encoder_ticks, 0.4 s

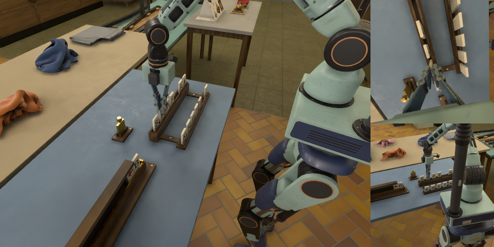R joints 7 49 33 97 -36 45 -57, 532 147 104, 0 0 -100, -99 -17 0, 7. Torso joints 424. Base. Camera 149 693 612, 34 -67 -66, -88 -47 2
2131,2609,2423,3148,1639,2559,1402,7,424,0,0,2048

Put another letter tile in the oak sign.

2142,2546,2460,3145,1682,2622,1386,0,424,0,0,2048
